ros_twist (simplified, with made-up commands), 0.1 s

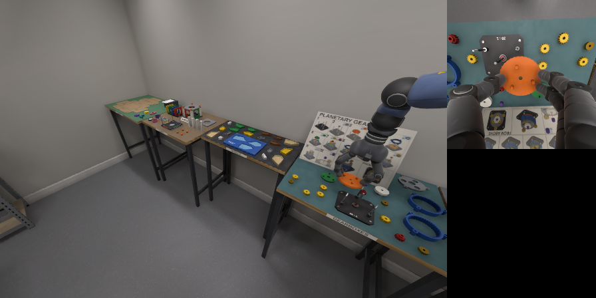R 537 -660 131, 0 1 -100, 82 58 1, 61, tips 0 -42 177, 15 42 178, -15 41 178. Base. Camera 140 -26 615, 82 -15 -56, -18 -98 -1

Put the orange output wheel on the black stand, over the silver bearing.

twist: {linear: {x: -0.151, y: -0.033, z: 0.018}, angular: {x: -0.04, y: 0.00, z: -0.13}}
gripper: {position: 0.046}
thumb: {thumb_x: 0.000, thumb_y: 0.000, thumb_z: 0.000}
index: {index_x: 0.000, index_y: 0.000, index_z: 0.000}
middle: {middle_x: 0.000, middle_y: 0.000, middle_z: 0.000}
cmd_vel: {linear: {x: 0.000, y: 0.000}, angular: {z: 0.00}}
